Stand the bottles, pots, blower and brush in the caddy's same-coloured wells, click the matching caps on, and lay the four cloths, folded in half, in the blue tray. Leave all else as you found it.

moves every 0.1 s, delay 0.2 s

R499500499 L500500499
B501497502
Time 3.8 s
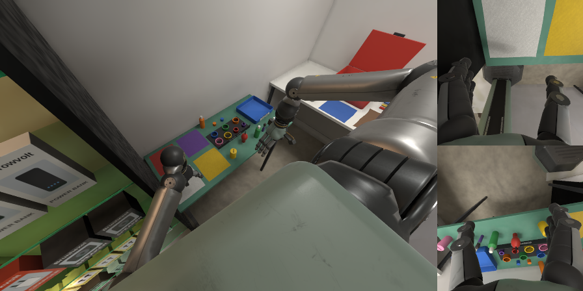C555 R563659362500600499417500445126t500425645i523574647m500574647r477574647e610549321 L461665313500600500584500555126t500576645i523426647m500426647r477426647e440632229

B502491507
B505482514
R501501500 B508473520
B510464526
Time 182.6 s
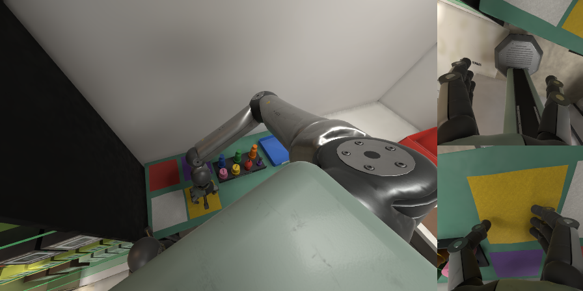C555 R481693311500600500404500472071t500456645i523544647m500544647r477544647e533585347 L452675251499600500584500555126t500576645i523426647m500426647r477426647e416625171

R499500500500499500500t500503500i500497500m500497500r500498500 L499501501500502500500t500497500i500503500m500503500r500503500e483499519
R500498500500495500500t500507500i500494500m500494500r500494500 L498501502500506500500t500494500i500506500m500506500r500506500e492501512
R500497501500491500500t500511500i500491500m500491500r500491500 L498501504500511499500t500491500i500509500m500509500r500509500
R501496501500487500500t500512500i500489500m500489500r500489500 L499502506500518499500t500490500i500510500m500510500r500510500
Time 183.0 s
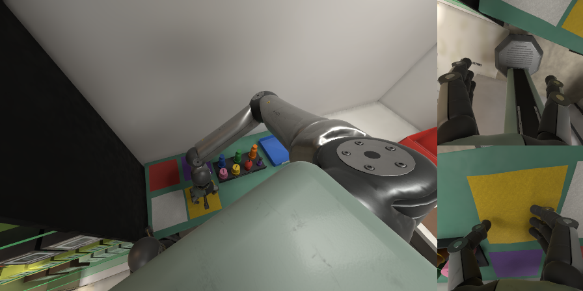C555 R481693311500600500404500471069t500456645i523543647m500543647r477543647e534585347 L452675251499600500584500554126t500575645i523427647m500427647r477427647e407624178

R501495500500485499500t500512500i500488500m500488500r500488500 L500503508500524500500t500490500i500511500m500511500r500511500
R501495500500484499500t500502500i500499500m500499500r500499500 L500503510500530500500t500492500i500511500m500511500r500511500
R501495501500484500500t500506498i500497499m500497499r500496499 L499503512500535500500t500493500i500511500m500511500r500511500
R502496501500484500500t500502500i500498500m500498500r500498500 L499504513500539500500t500494500i500511500m500511500r500511500
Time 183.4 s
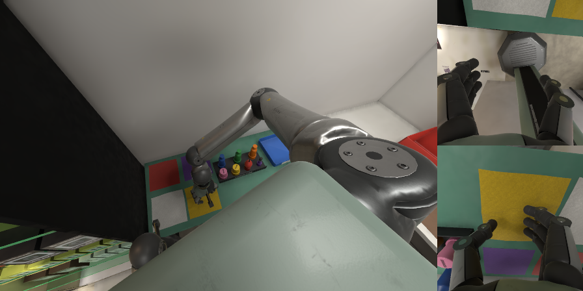C555 R482690311500600500412500452044t500469645i523530647m500530647r477530647e533583348 L452676254500600500597500525105t500563645i523440647m500440647r477440647e409626179

R502496501500484500500t500504500i500495500m500495500r500495500e502491503 L499504513500540500500t500494500i500511500m500511500r500511500
R502496501500484500500r500495500e501491503 L499503513500540500500t500493500i500511500m500511500r500511500e512506508
R501497501500484500500t500503500i500498500m500498500r500498500 L499503512500539500500t500492499i500512500m500511500r500511500e511506508
R502499501500484499500t500500501 L499504513500539499500t500491499i500512500m500512500r500512500e513506507
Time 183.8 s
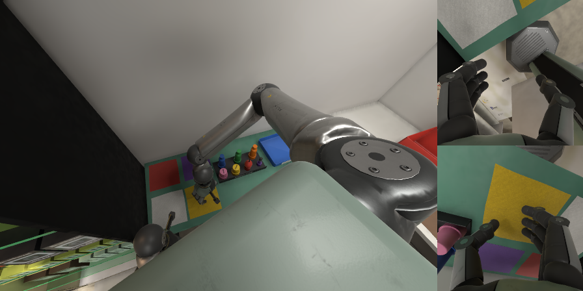C555 R483688312500600501427500432039t500471645i523528647m500528647r477528647e534580349 L452677259500600500594500467086t500556646i523453647m500453647r477453647e415629180

R502499501500484499500t500502500i500499500m500499500r500499500 L499504513500540499500t500490500i500512500m500512500r500512500e515506507
R502500501500484500500t500507498i500496499m500496499r500496499 L500504514500541500500t500490500i500512500m500512500r500512500e514506508
R502501501500484500500t500501500i500499500m500499500r500499500 L500504514500540500500t500490500i500506500m500510500r500510500
R501501501500484500500 L499504515501540500500t500490500i500505500m500505500r500505500
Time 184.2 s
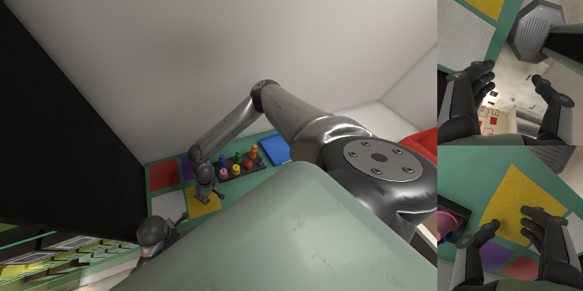C555 R484688312500600500443500418036t500473645i523526647m500526647r477526647e533577350 L452678264500600500566500425066t500549645i523465647m500465647r477465647e422631182

R501501501500485500500t500497501 L499504516501540501500t500489500i500504500m500504500r500504500
R502501501500484500500 L500504516501540501500t500488500
R502502501500484499500 L500504517500540501500t500495500i500501500
R502502501500484499500 L500504517500540501500t500491498i500506499m500506499r500506499
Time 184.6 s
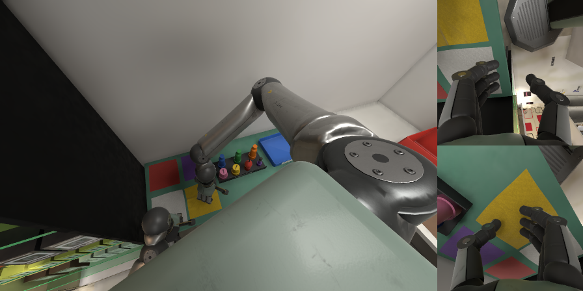C555 R486688312500600500467500406033t500474645i523525646m500525646r477525646e534576350 L453680271499600501503501400045t500536645i523473647m500474647r477474647e428634185

R502503501500484500500 L499504517501540500500t500498500i500501500m500501500r500501500
R503503501500484500500 L499504516501540500500t500495500
R503502501500484500500e502494502 L500504516501540501500t500498500i500498500m500497500r500497500
R502502501500484500500 L500504516501540501500t500497500i500499500m500498500r500498500
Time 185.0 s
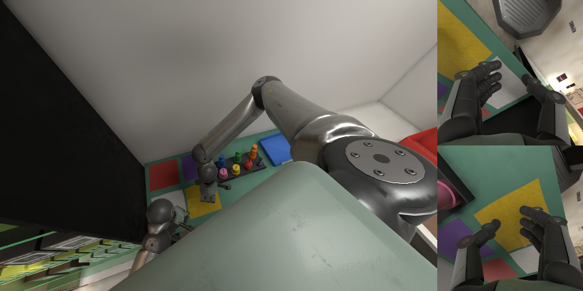C555 R487689312500600500488500401034t500474645i523525646m500525646r477525647e534575351 L453681278499600501453501412034t500529645i523477647m500477647r477477647e435635189

R501503501500484500500 L499504516500540500500m500499500r500499500
R502503501500484500500 L499504516500540500500t500499500
R502502501500486500500e508502500 L500503515501540500500
R502502501500489499500e511505500 L500503514502540500500
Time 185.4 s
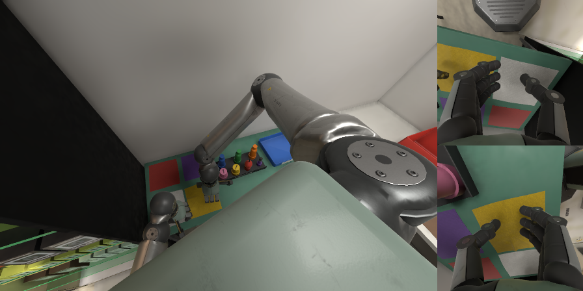C555 R489690313500600500516500401034t500474645i523525646m500525646r477525647e533573351 L454683285499600503408500461034t500527645i523475647m500475647r477475647e441636194

R501502501500492499500 L499504513501540499500
R500501501500496500500 L499504513501540499500
L499504514501540499500
L499503514501540500500
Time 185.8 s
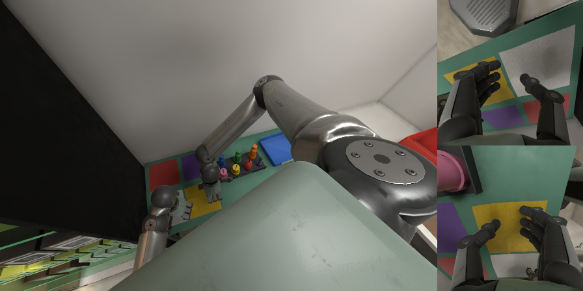C555 R490690313500600500530500405034t500474645i523525646m500525646r477525647e535574351 L454684291502600504402501521034t500527645i523475647m500475647r477475647e448637199

L499503514501539500500
L499503513501537499500
L499503512501534499500
L499502510501528499500
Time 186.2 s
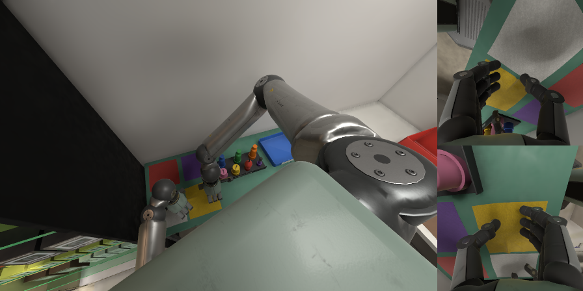C555 R490690313500600500531500405034t500474645i523525646m500525646r477525647e535574351 L454686297505600504431501572034t500527645i523475647m500475647r477475647e454636206

L499502508501521500500e498500510
L499502505500515500500e495500505
L499501503500510500500
hold
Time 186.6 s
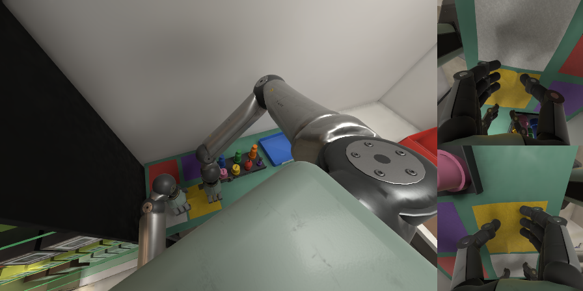C555 R490690313500600500531500405034t500474645i523525646m500525646r477525647e535574351 L455686301506600503461500592034t500527645i523475647m500475647r477475647e457635212

hold
L498501500
hold
R499502500
R499507501
